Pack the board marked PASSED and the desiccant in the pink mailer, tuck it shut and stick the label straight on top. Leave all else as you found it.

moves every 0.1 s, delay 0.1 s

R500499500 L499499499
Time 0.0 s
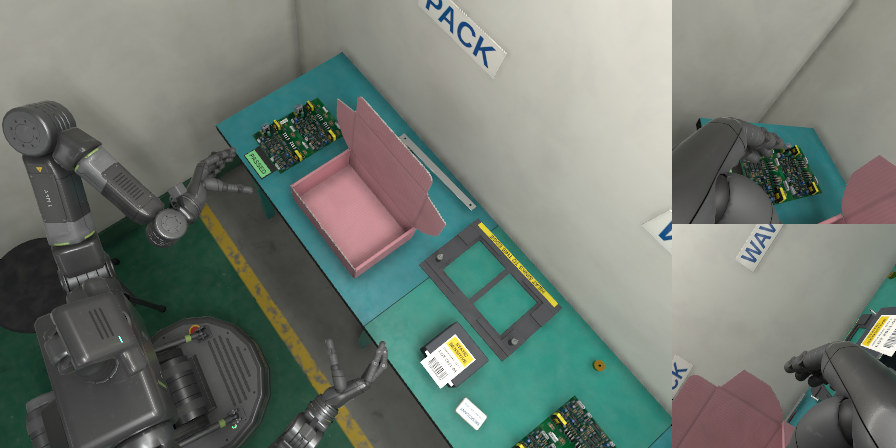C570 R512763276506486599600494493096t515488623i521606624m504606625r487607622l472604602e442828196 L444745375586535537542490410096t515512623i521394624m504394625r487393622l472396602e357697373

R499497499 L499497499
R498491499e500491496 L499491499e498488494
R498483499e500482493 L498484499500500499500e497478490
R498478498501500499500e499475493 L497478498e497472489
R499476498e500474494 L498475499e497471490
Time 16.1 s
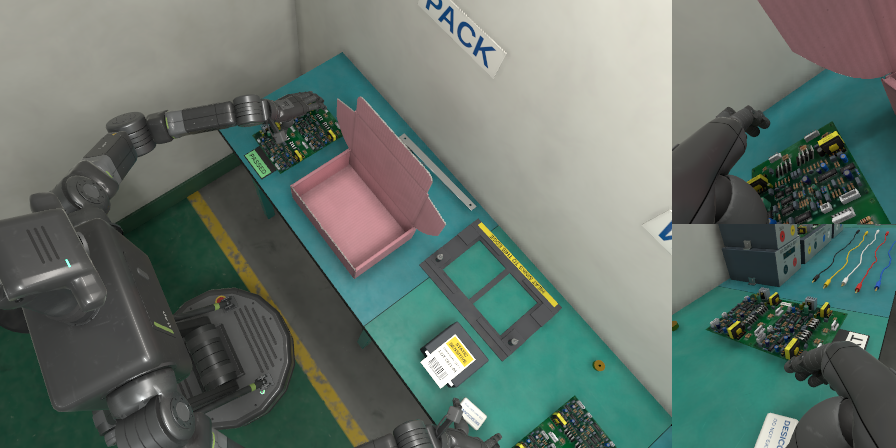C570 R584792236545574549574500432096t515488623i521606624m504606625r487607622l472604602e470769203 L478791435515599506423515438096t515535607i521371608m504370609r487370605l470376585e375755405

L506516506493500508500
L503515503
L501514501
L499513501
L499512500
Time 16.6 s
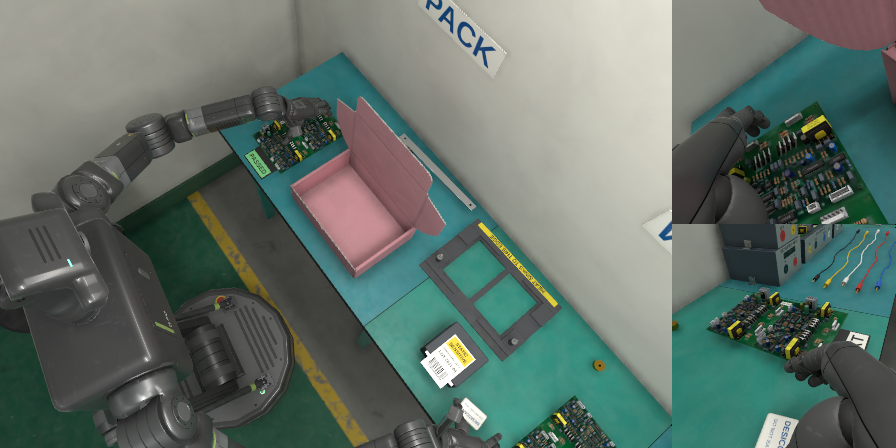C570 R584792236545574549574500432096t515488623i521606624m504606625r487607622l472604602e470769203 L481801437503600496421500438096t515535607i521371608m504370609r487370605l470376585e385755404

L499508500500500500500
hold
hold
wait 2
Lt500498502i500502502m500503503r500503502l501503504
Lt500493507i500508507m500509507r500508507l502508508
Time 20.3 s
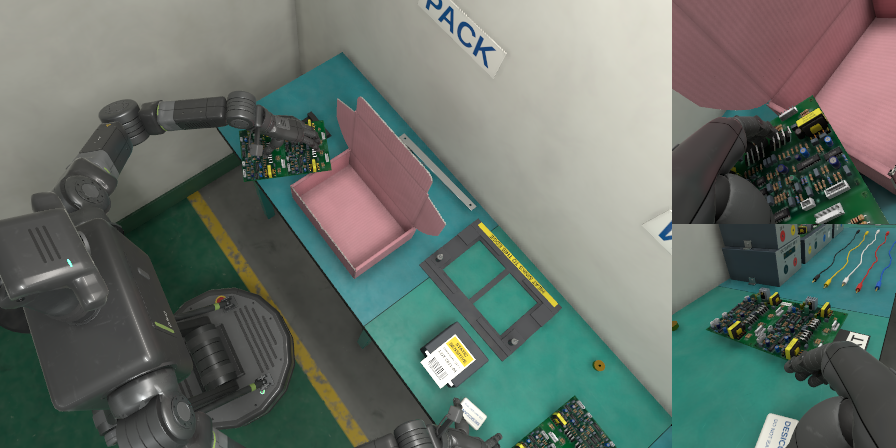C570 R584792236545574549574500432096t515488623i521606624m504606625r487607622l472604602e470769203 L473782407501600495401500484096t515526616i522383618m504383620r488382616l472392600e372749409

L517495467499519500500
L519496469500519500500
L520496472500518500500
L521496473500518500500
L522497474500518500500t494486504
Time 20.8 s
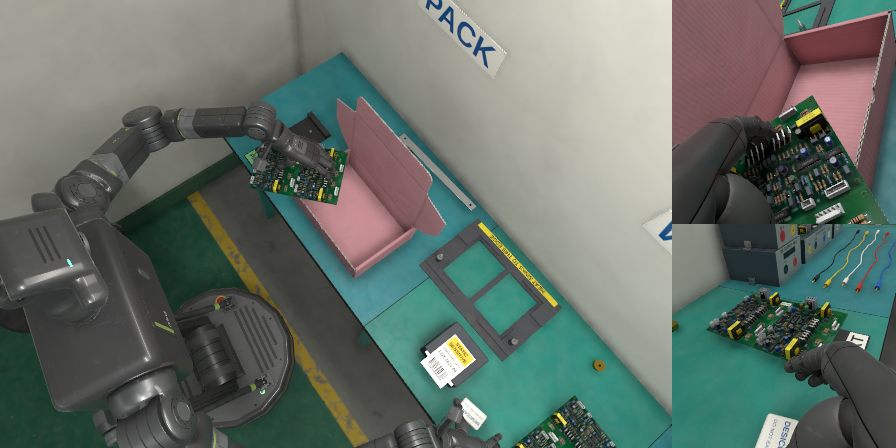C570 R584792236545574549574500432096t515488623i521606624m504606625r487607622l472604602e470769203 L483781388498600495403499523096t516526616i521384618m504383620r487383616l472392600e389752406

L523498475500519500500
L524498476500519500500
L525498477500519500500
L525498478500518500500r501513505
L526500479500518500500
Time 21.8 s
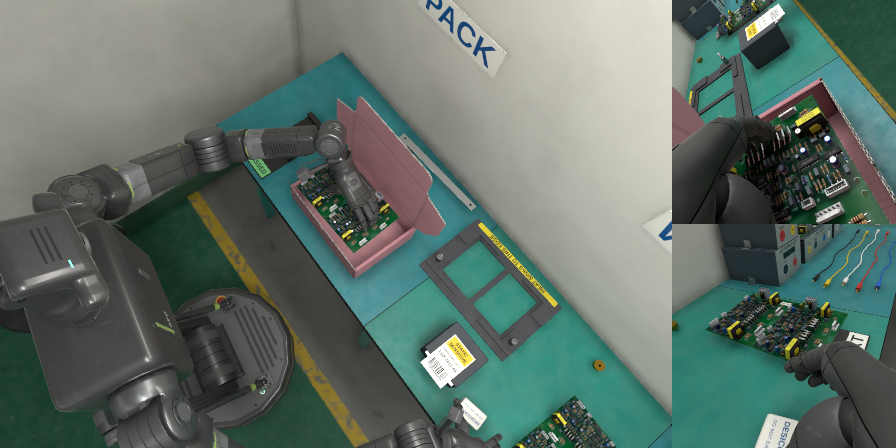C570 R584792236545574549574500432096t515488623i521606624m504606625r487607622l472604602e470769203 L512784366494600497436499577096t516526616i521383618m504383620r487383616l472392600e426746389

L498498502
hold
L499500501
L500511500
L500524500
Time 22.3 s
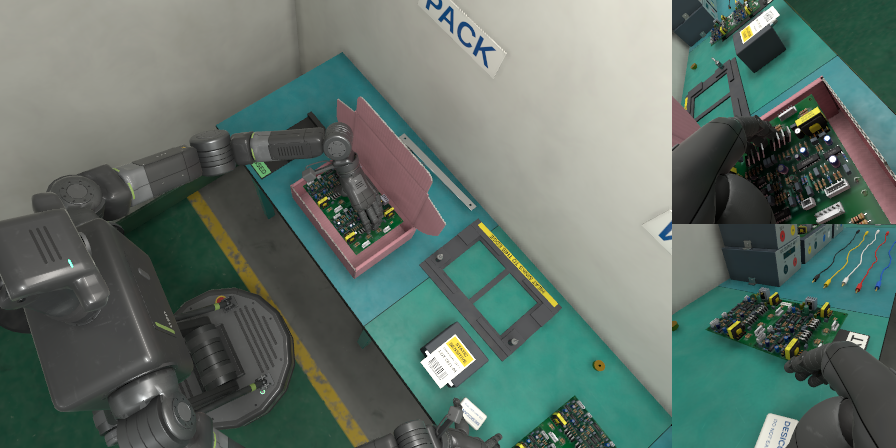C570 R584792236545574549574500432096t515488623i521606624m504606625r487607622l472604602e470769203 L514785366495600498438499578096t516526616i521384618m504383620r487383616l472392600e427746387

L499530501
L499529501r502516505
L499526501
L499522500
L499516500
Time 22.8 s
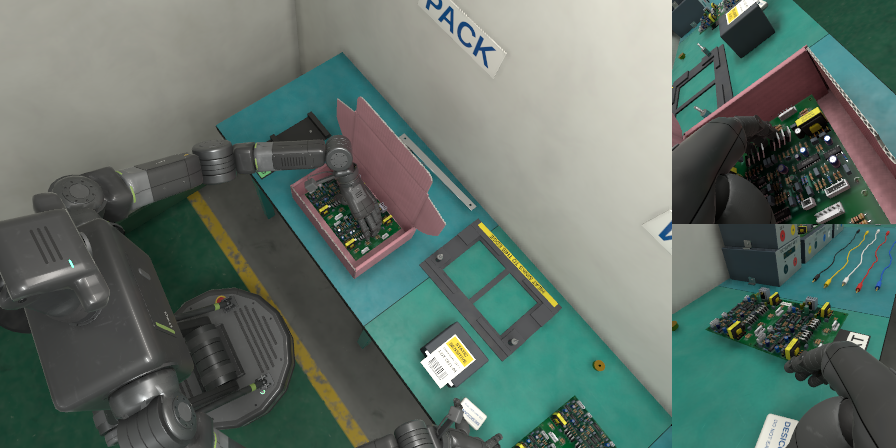C570 R584792236545574549574500433096t515488623i521606624m504606625r487607622l472604602e470769203 L514801366495600498438498578096t516526616i521384618m504383620r488383616l472392600e427751383

L499511501
L499509501i500521506
L498508500
L498504500
hold
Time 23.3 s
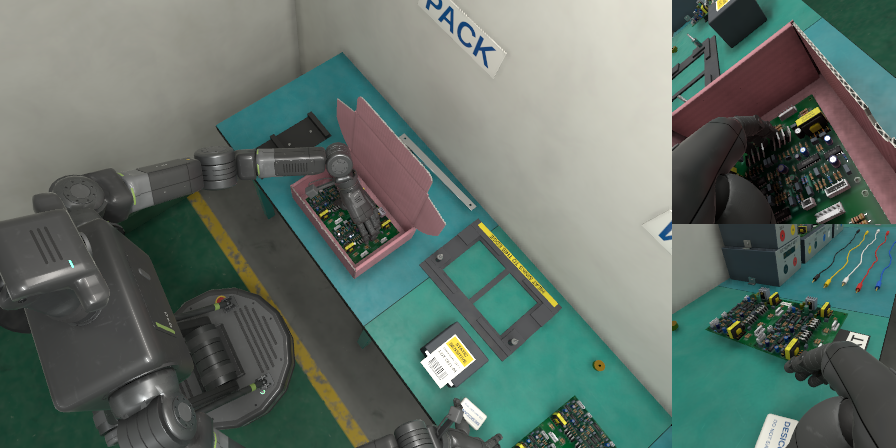C570 R584792236545574549574500432096t515488623i521606624m504606625r487607622l472604602e470769203 L514808366495600498438499578096t516526616i522384618m504383620r488383616l472392600e428753381

hold
L499501500t500493503i500510504m500505501r501508503
Lt501500500i500500501m500500501r500500501
Lt497501499i500499499m500499499r500499499l500499499
Lt498501499i500499499m500499499r500499499l500498499
Lt499502498i500499498m500499498r500499498l500497498
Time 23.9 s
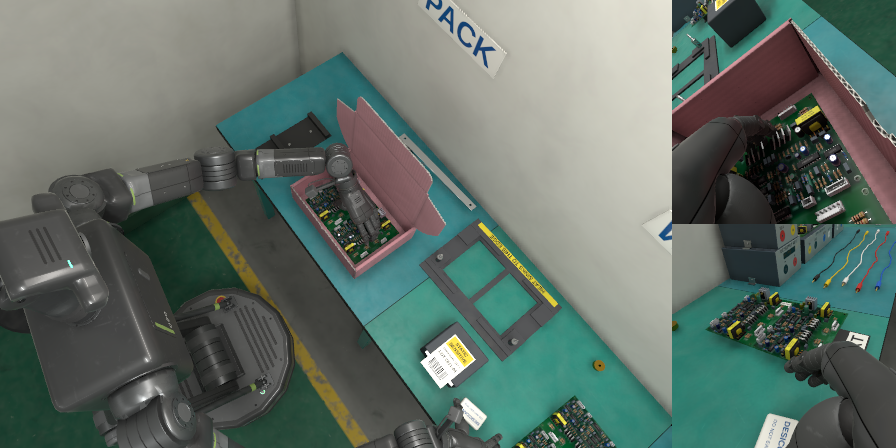C570 R584792236545574549574500433096t515488623i521606624m504606625r487607622l472604602e470769203 L514809366495600498438499578096t517527616i522381617m505381619r488381616l472392600e428753381

Lt499502498i500498498m500498498r500498498l500497498
Lt497505495i500495495m500494495r500493494l500494495
Li499496497m500495496r500495495l499490491
Lt499502498r500497497
Lt501499501
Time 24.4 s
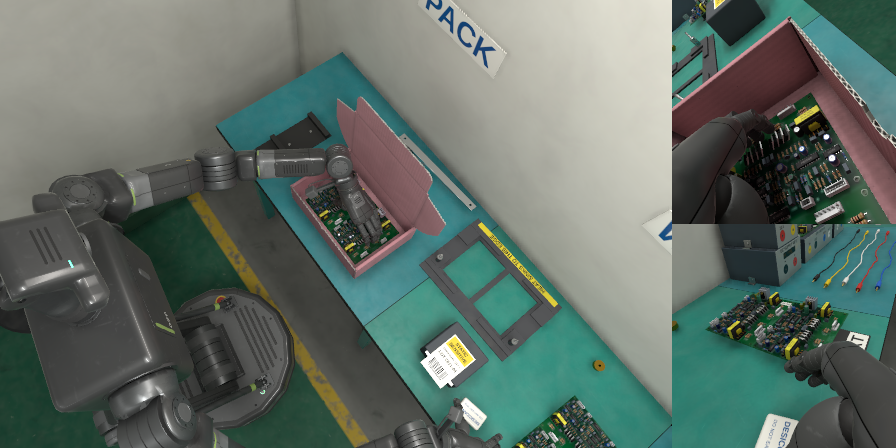C570 R584792236545574549574500433096t515488623i521606624m504606625r487607622l472604602e470769203 L514809366495600498438498578096t514532611i522377612m505376614r488375610l472384594e428753380

Lm499500500
Lt501499501
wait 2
L499478501t500494504i500505505m500507505r500506504l501505505
L499458501t500489506i500511508m500512508r500511508l501511509
L499450501t500488507i500514509m500513509r500512508l501512510e499483515
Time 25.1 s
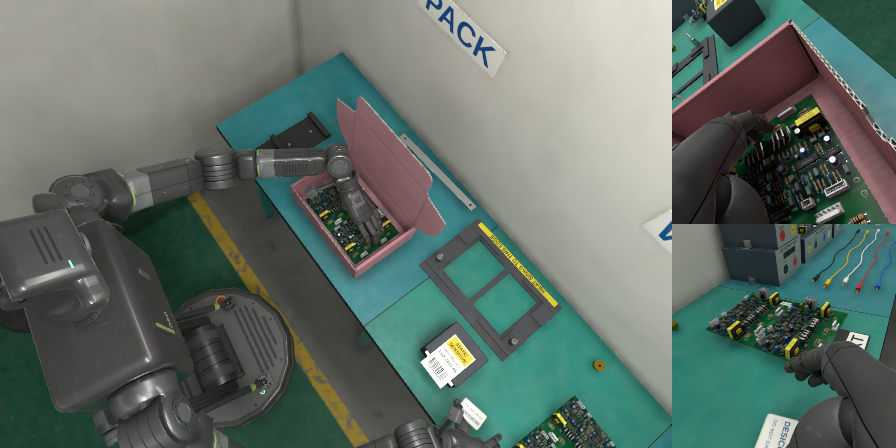C570 R584792236545574549574500433096t515488623i521606624m504606625r487607622l472604602e470769203 L514806366495600498438498578096t515530613i521377613m504377615r488376610l471381590e428752381

L498453500i500515508m500513507r500511507l500511508
L498452500i500513506m500513504r500511505l500510507
L498453501499498499500t500498502i500512504m500513502r500511504l500509506
L497452503499492496500t500495503i500509502m500510501r500510502l500507504
L494453504499487494500t500493503i500510500m500511500r499510501l501506503
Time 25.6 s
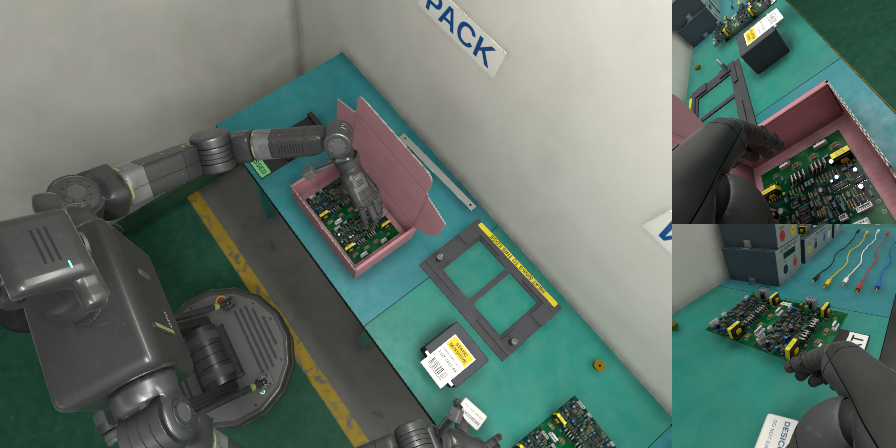C570 R584792236545574549574500433096t515488623i521606624m504606625r487607622l472604602e470769203 L514780366496600498437499578096t515518620i521398625m504398625r488395621l472398604e427744388

L493452506499485492500t500488503i500510499m500512500r499512500l501508504
L493452507499484492500t500488502i500510499m500512500r500511500l501510503
L494459507499484492500t500489501i500511500m500512500r500511500l500510502
L495467507499484492500t500488500i500513500m500512500r500512500l500511501
L495474507498484492500t500488500i500513500m500512500r500512500l500513500
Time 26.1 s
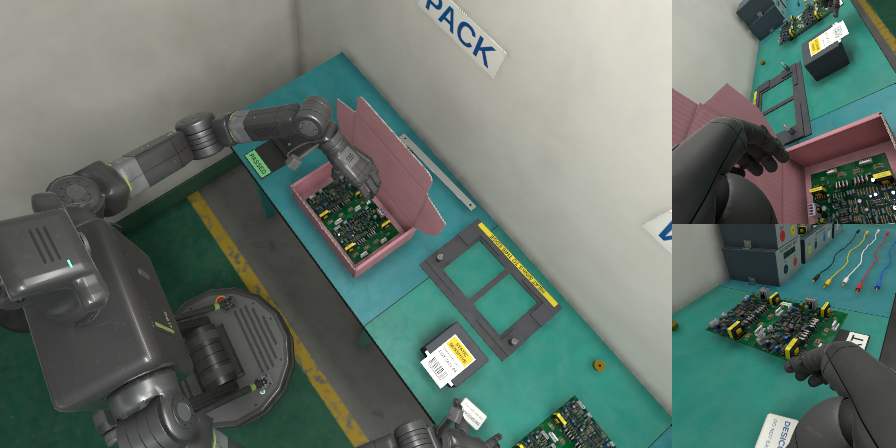C570 R584792236545574549574500433096t515488623i521606624m504606625r487607622l472604602e470769203 L512755369511599497418510557072t515502624i521415625m504416625r487412622l473412609e419741397

L495476507498484492500t500488500i500512500m500512500r500512500l500512500
L495477506499484492500t500488500i500505500m500505500r500511500l500505500e488498508
L495477507500484492500t500488500i500504500m500504500r500506500l500505500
L495477508499484492500t500489500i500502500r500504500l500503500
L495477508499484492500t500499500
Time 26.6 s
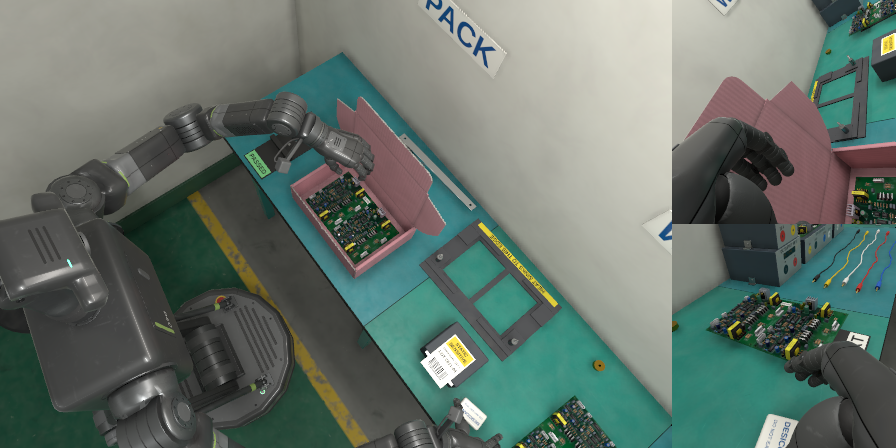C570 R584792236545574549574500433096t515488623i521606624m504606625r487607622l472604602e470769203 L511742373526597501408525530039t515484624i521430625m504430625r487430622l473427609e413741402

L496478508499484492500t501491498i500507499m500504499
L497480509499484492500t500496500i500501500m500501500
L499481510499484492500t500492499i500503500m500502500
L500481511499484492500t501485497i500506499m500503499
L503480515500484492500t500500501i500498500m500498500
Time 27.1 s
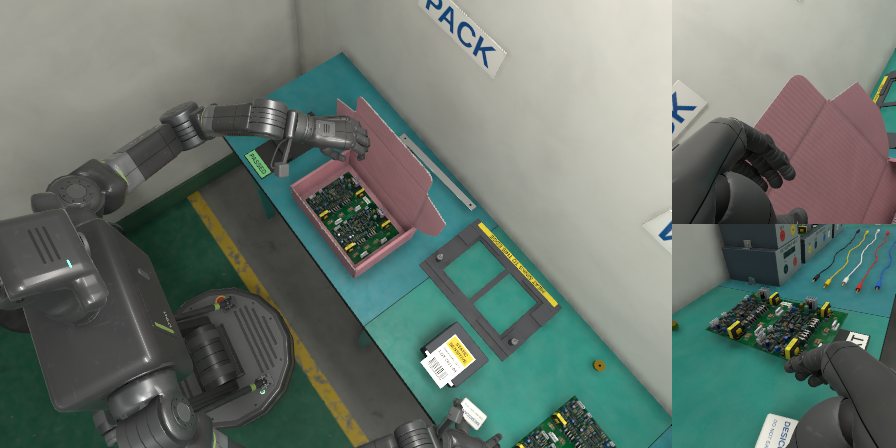C570 R584792236545574549574500433096t515488623i521606624m504606625r487607622l472604602e470769204 L510730378539592509408539500025t515474624i521434625m504433625r487431622l473429609e411741402

L507478520500484492500t499505501
L514480527499484492500t499508502
L519483533499484492500
L523485536500484492500
L523488534500485493500
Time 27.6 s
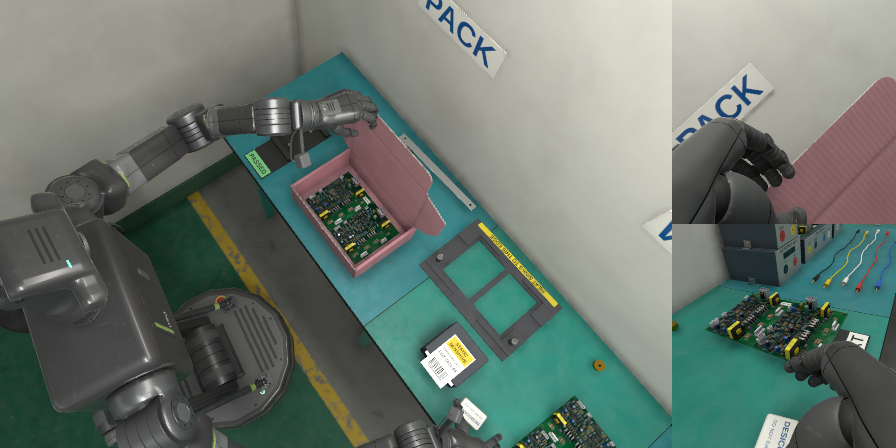C570 R584792236545574549574500432096t515488623i521606624m504606625r487607622l472604602e470769204 L517720391548585520419552472027t515474624i521432625m504432625r487431622l473429609e417739400

L514492521500491495500
L504497508
hold
hold
hold
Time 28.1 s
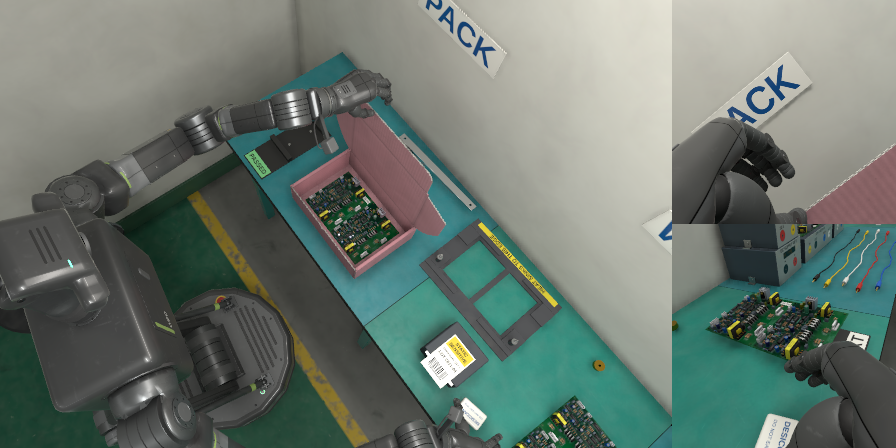C570 R584792236545574549574500433096t515488623i521606624m504606625r487607622l472604602e470769203 L524717401550582527427557461028t515475625i521432625m504431625r487431622l473429609e421737398

hold
L498499500
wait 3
Rm500499500
Ri498500500m500485500r500492501l500499501
Ri496500500m500453485r500462496l502480507
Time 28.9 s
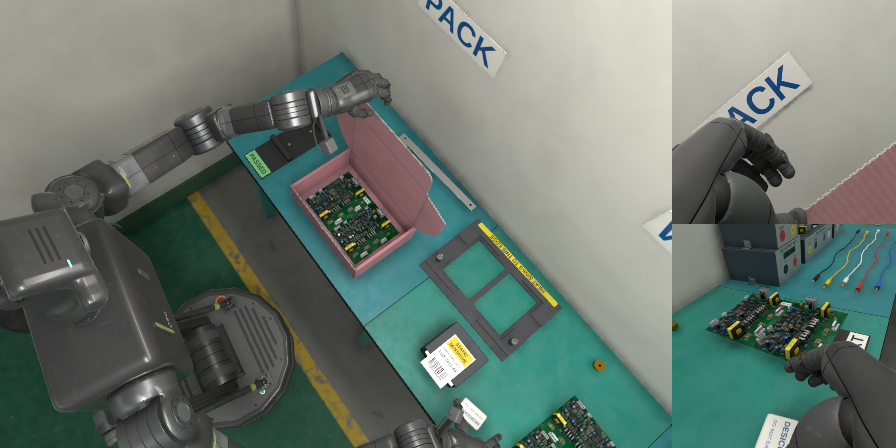C570 R584792236545574549574500433096t515488623i521606624m504605625r487607622l472604602e470769203 L524717401550582527427557462028t515475625i521432625m504431625r487431622l473429609e421737398

Ri495500500m501445465r502437471l505448498
Rm502459453r502447450l507438471
Ri498500500m502483465r502474452l505459452
Rm501495483r501496473
Rl500500483
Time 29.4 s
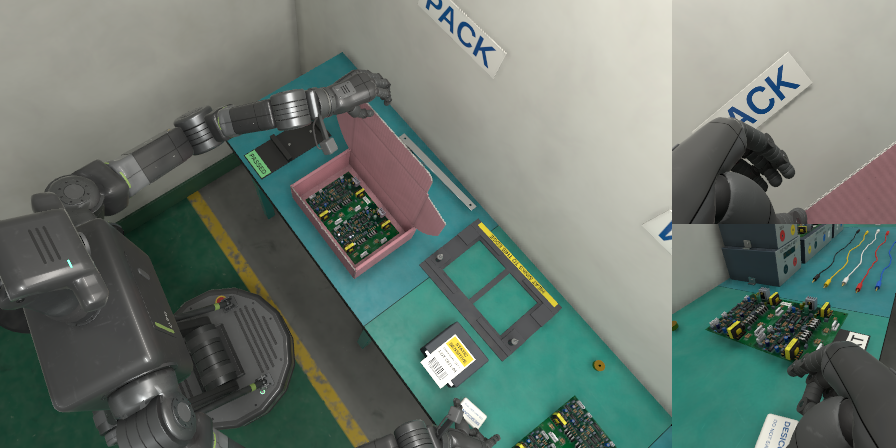C570 R584792236545574549574500432071t515488623i516605624m506544577r490540572l479537569e470769203 L524717401550582527427557462028t515475625i521432625m504431625r487431622l473429609e421737398

Rr500500497l500501496
R500504502t500505501i500496501m500500499r500500499l501501498
R502514504
R504521506i500496501
R505523507
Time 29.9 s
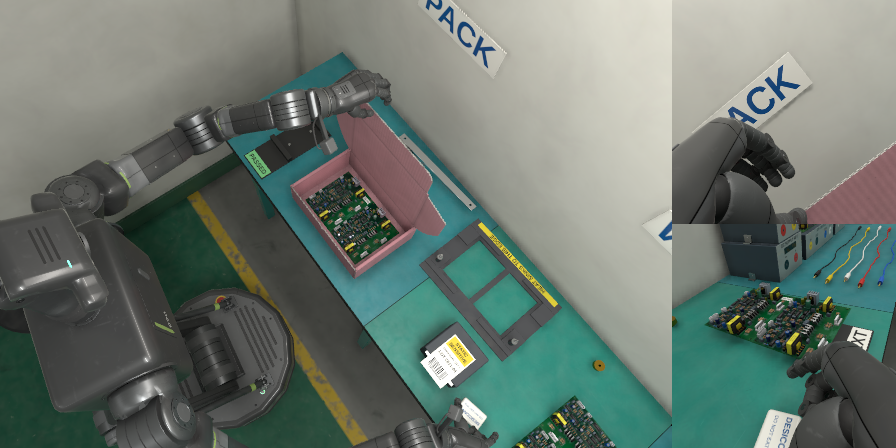C570 R585797237545574549574500433065t515492624i516601625m506544574r490540566l479539560e470770205 L524716401550582527427557462028t515475625i521432625m504431625r487431622l473429609e421737398

R504521505
R502518503500499500500
R500514502
R499512501 L498499500
R498509500
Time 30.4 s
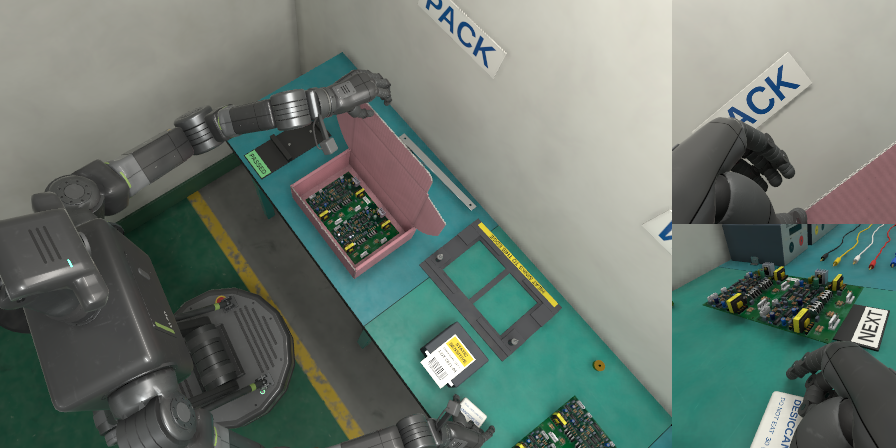C570 R587808239544574550575501433064t515493624i516600625m506544574r490540566l479539560e471772210 L524716400550582527427557462028t515475625i521432625m504431625r487431622l473429609e421737398

hold
R499499500
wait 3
L498499501
hold
R499497500
hold
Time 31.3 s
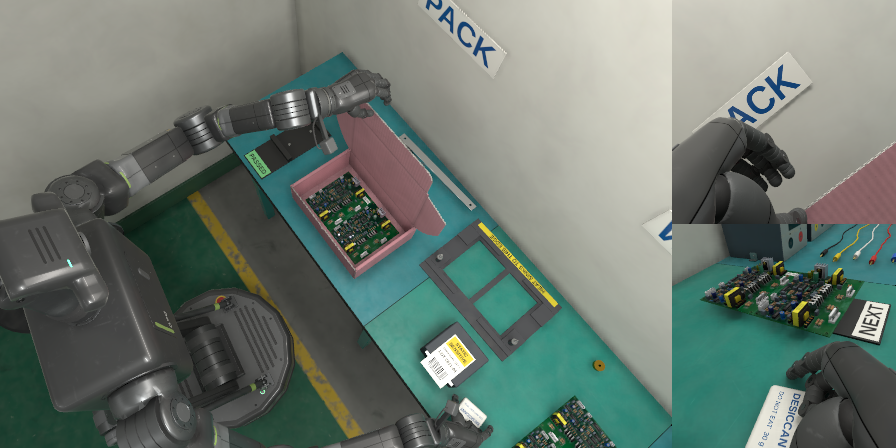C570 R587809239544574550574501433064t515493624i516600625m506544574r490540566l479539560e471772211 L524717401550582527427557462028t515475625i521432625m504431625r487431622l473429609e421737398

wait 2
Rt500507500i500493500
Rt500513500i500488500
Rt500513500i500488500
Rt500512500i500489500
Rt500505500i500495500r500500499l500500499
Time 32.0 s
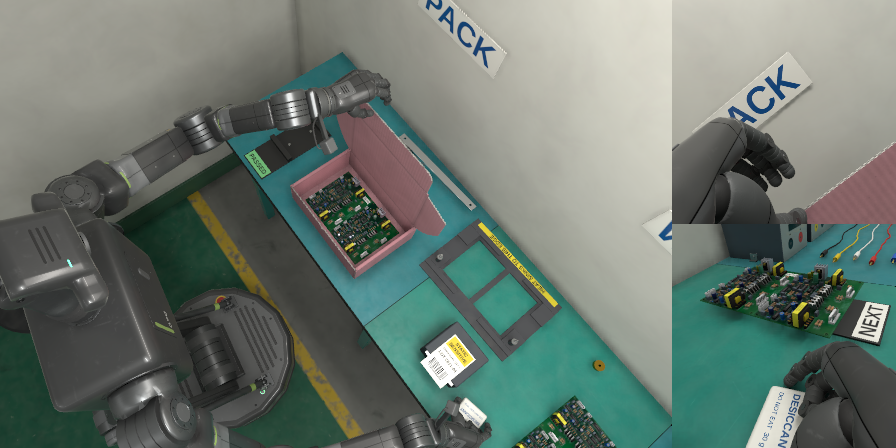C570 R587809239544574550574500433047t515504624i516589625m506544574r490540566l479539560e471772211 L524717401550582527427557462028t515475625i521432625m504431625r487431622l473429609e421738398

Rt500509500i500491500m500500497r500500497l500500498
Rt500512500i500488500l500500497
Rm500500497r500500497
Rt501513500i501487500m500500497r500500497l501500497
Rm500500497r500500497
Rm500500497r500500497l501501498
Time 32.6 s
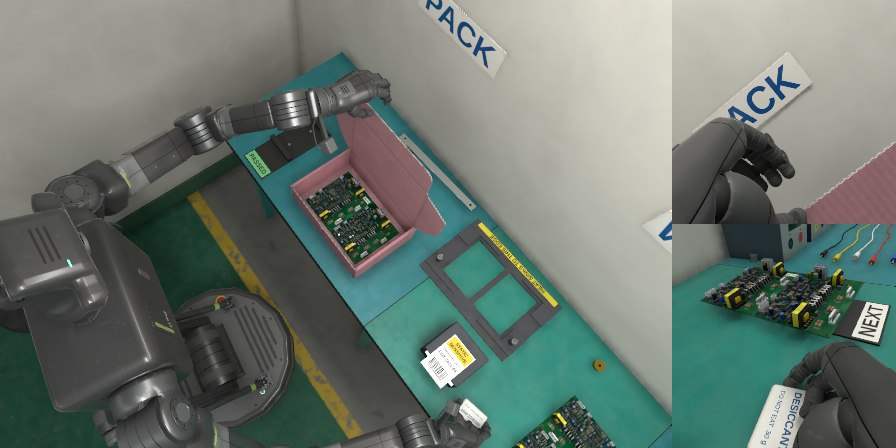C570 R587809239544574550574500433043t515507624i515587625m506544570r490540562l479539557e471772211 L524717401550582527427557462028t515475625i521432625m504431625r487431622l473429609e421737398

Rm500500497r500500497l500500498
hold
R498495500m500500497r500501497l500500498e501499496
R498487500e501497494
R497479499m500500497l500501498e500496492
R495472496e499495489
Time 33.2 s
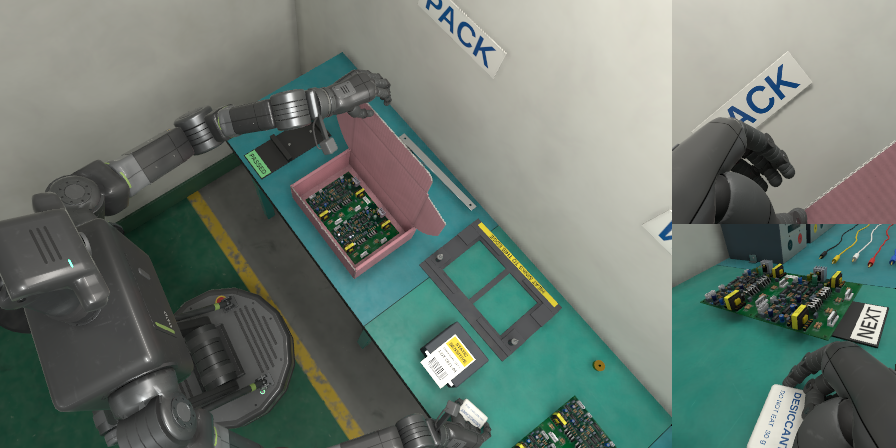C570 R587807239544574550574500433043t515507624i515587625m506544565r490540557l479540553e471772209 L524717401550582527427557462028t515475625i521432625m504431625r487431622l473429609e421738398

R493469493m500501498r500502499l500501499e499495486
R493468493e499493486
R495475495e500494490
R497487499e500497495
hold
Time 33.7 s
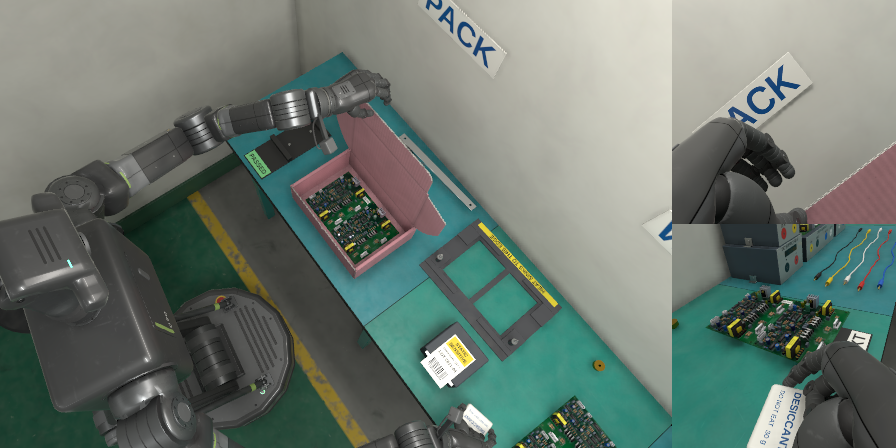C570 R584792236545574550574500433044t515507624i515587625m506545562r490542556l478541551e470769203 L524716401550582527427557462028t515475625i521432625m504431625r487431622l473429609e421737398

R499499501
hold
R497489506500498500500
R493471518499495500500
R488461532498492500500
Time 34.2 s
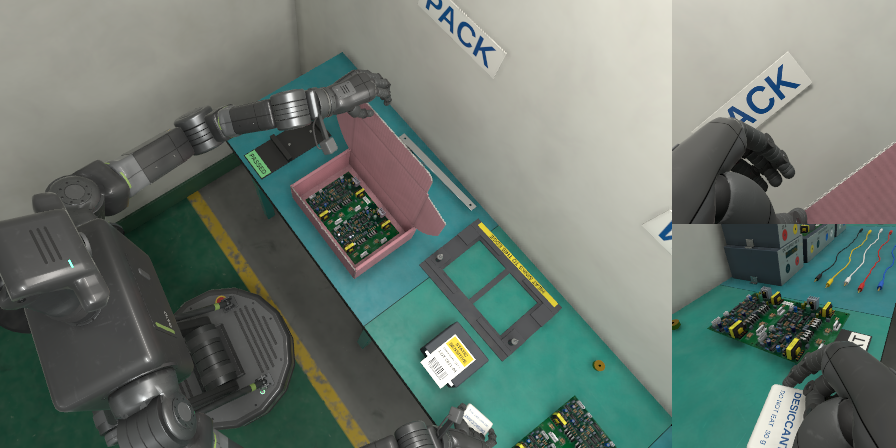C570 R584791237544575550575501434044t515507624i515587625m506545562r490542556l478541551e470768202 L524717401550582527427557462028t515475625i521432625m504431625r487431622l473429609e421738398

R483462544498491500500
R480470546498490500500e509496506
R481480540498488500500
R482489535498487500500
R482492535498487500500
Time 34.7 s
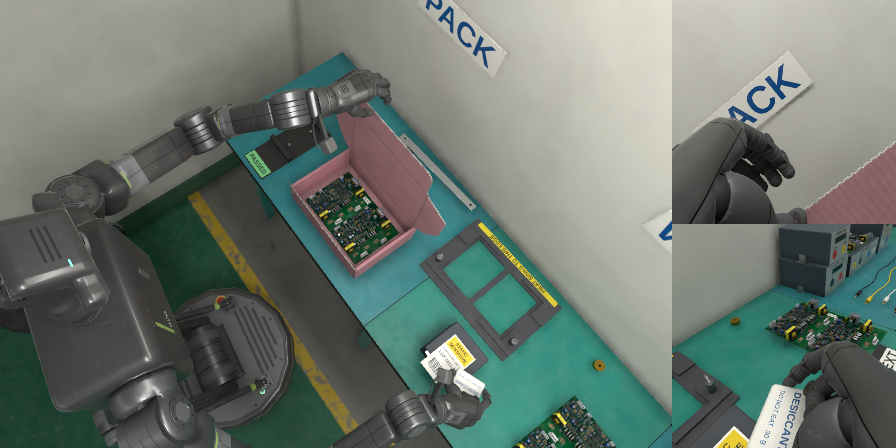C570 R576774258534577554586498448044t515507624i515587625m506545562r490542556l478541551e475766204 L524717401550582527427557462028t515475625i521432625m504431625r487431622l473429609e421738398

R479494539497487500500
R477495543497487500500
R476496546497487501500
R476496546498487501500
R476496545498488500500e508500517
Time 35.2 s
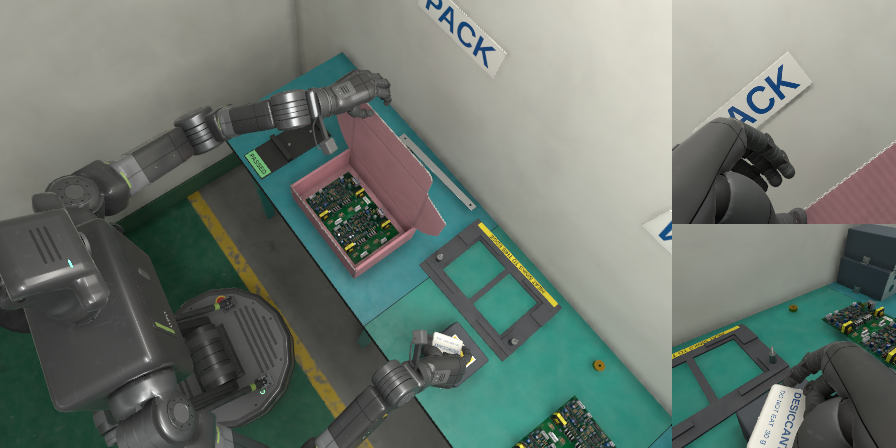C570 R564772280520580557595497470044t515507624i515587625m506545562r490542556l478541551e478767210 L524717401550582527427557462028t515475625i521432625m504431625r487431622l473429609e421738398

R476496545498488500500
R476496546497487500500
R475497546497487500500
R476497546498487500500
R476497545498487501500
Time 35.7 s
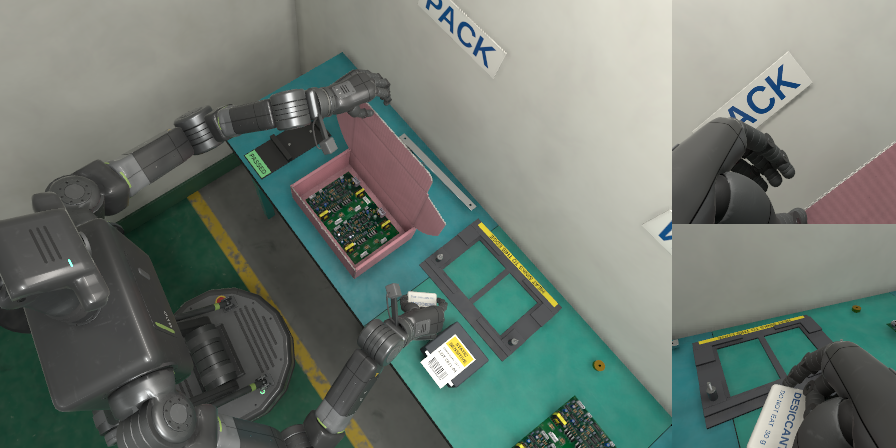C570 R552771305507583556600496494044t515507624i515587625m506545562r490542556l478541551e482767222 L524717401550582527427557462028t515475625i521432625m504431625r487431622l473429609e421738398

R477498543497487501500
R478499541497487500500
R478501542498488500500
R477503543498489500500e504496528
R476505545498490500500e502496530
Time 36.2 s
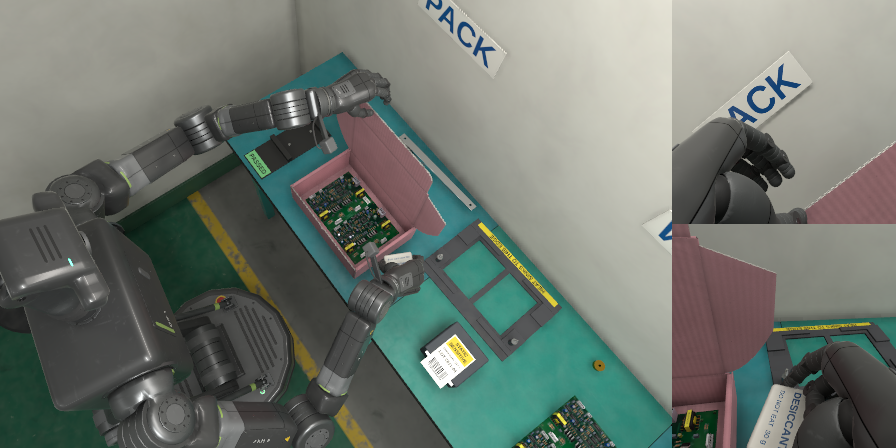C570 R539771330493586551598498518044t515507624i515587625m506545562r490542556l478541551e485766237 L524717401550582527427557462028t515475625i521432625m504431625r487431622l473429609e421738398

R474507548498490500500e499497534
R473511549499491500500e497497534
R475513546499492500500e501491528
R478515541499492500500e501490526
R481518537499492500500
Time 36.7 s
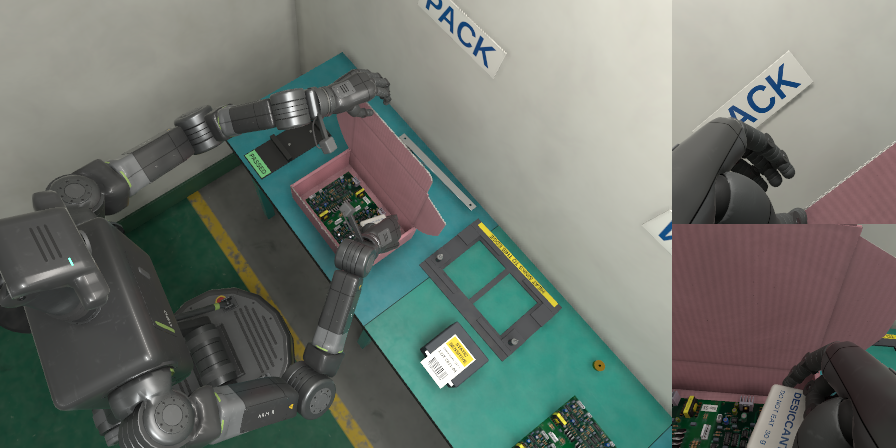C570 R526777356484587546593499536044t515507624i515587625m506545562r490542556l478541551e486763254 L524717401550582527427557462028t515475625i521432625m504431625r487431622l473429609e421738398

R484524529499493500500
R489529519
R494534509500499500500
R498536501
R499533498
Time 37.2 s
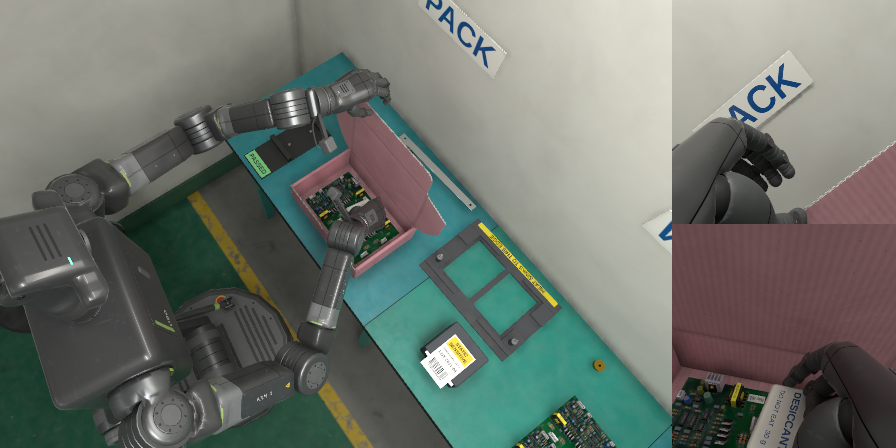C570 R519792370479588542589500545044t515507624i515587625m506545562r490542556l478541551e482764264 L524717401550582527428557462028t515475625i521432625m504431625r487431622l473429609e421738398

R500524498
R500514499
hold
hold
R499498499
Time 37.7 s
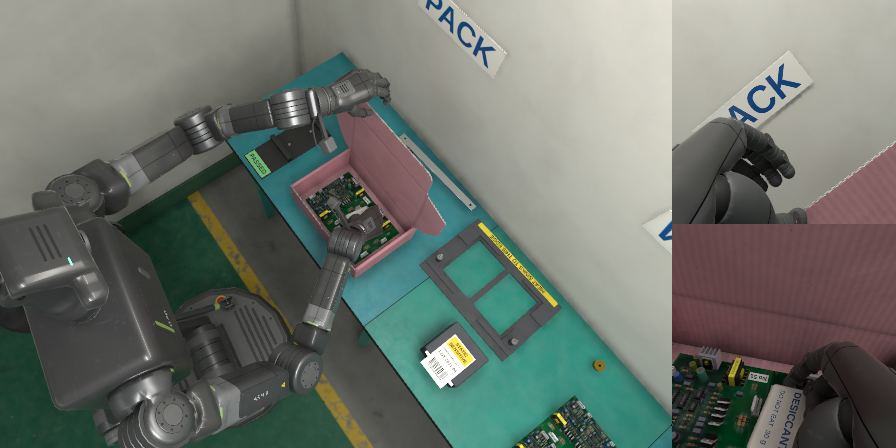C570 R519804370479588542589500545044t515507624i515587625m506545562r490542556l478541551e478767264 L524717401550582527427557462028t515475625i521432625m504431625r487431622l473429609e421738398

hold
hold
hold
R500499498 L500498497
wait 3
Rt500507500i500493500
Rt500501500i500499500
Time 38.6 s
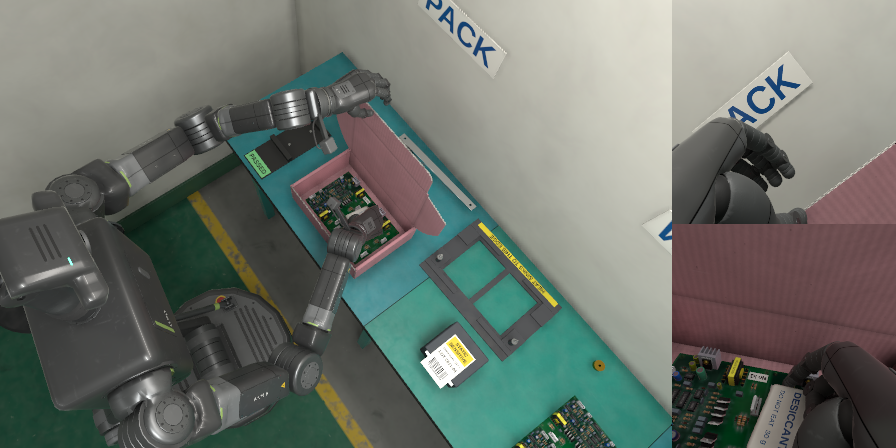C570 R519804370479588542589500545044t515507624i515587625m506545562r490542556l478541551e478767264 L524717401550582527427557462028t515475625i521432625m504431625r487431622l473429609e421737398

Rt500499500i500501500
Rt500498500i500502500
Rt500498500i500502500
Rt500497500i500503500
Rt500493500i500506500m500499504r500500503l500499502
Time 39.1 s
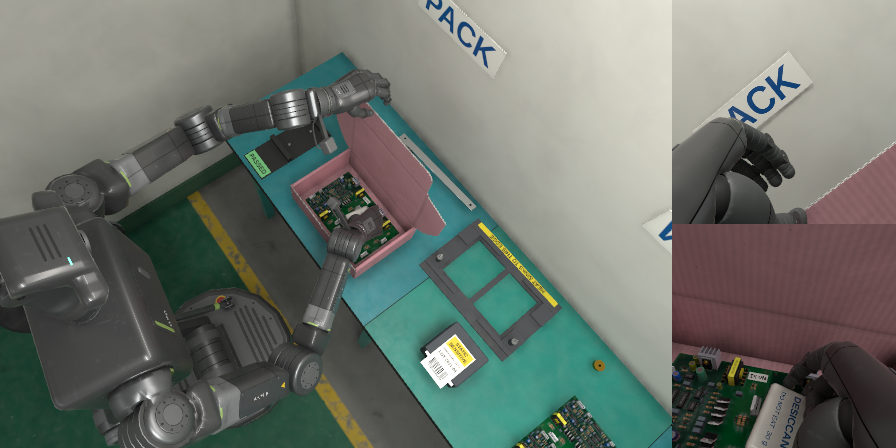C570 R519804370479588542589500545047t515504624i515589625m506545562r490542556l478541551e478767264 L524717401550582527427557462028t515475625i521432625m504431625r487431622l473429609e421737398

Rt500494500m500499506r500499504l501498505
Rm500500506r500497504
Rm500500506r500499505
Ri500501500m500500506r500499505l500500502
Rl500500502
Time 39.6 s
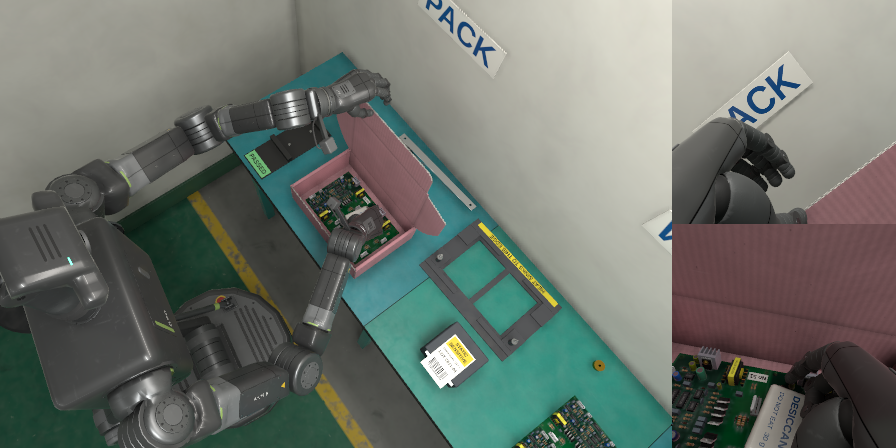C570 R519804370479588542589500545056t515498624i515595625m506544569r491540561l479539556e478767264 L524717401550582527427557462028t515475625i521432625m504431625r487431622l473429609e421737398

hold
Rm500500501r499500502l500500502
hold
R499488499
R499469499e510492499
R501456497
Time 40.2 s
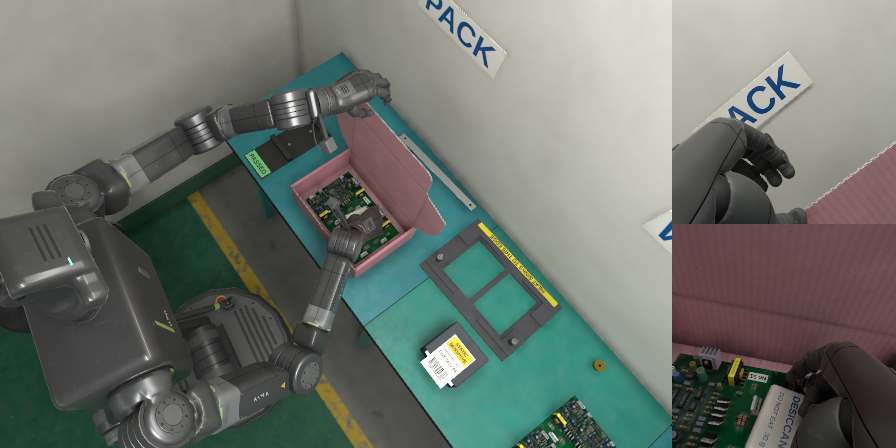C570 R519802370479588542589500545057t515498624i515596625m506544574r490540566l478539559e479767264 L524717401550582527427557462028t515475625i521432625m504431625r487431622l473429609e421737398

R504455493
R508459486502501501500
R513463477505504502500
R519468468508506503500
R523472463509506503500
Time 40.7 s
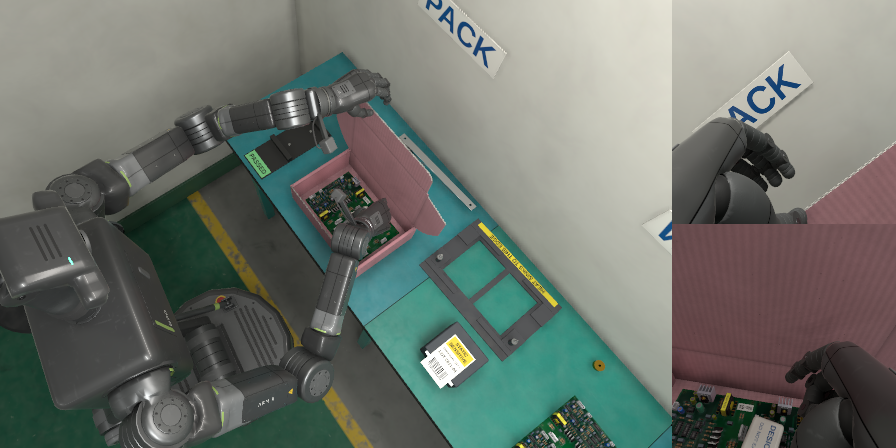C570 R522780364479586546591499542057t515498624i515596625m506544574r490540566l478539559e485763259 L524717401550582527428557462028t515475625i521432625m504431625r487431622l473429609e421738398

R525476460509507503500e507501466
R526478460511508503500 L499499498
R527481461513509504500
R528483462513510504500
R530484465513510504500
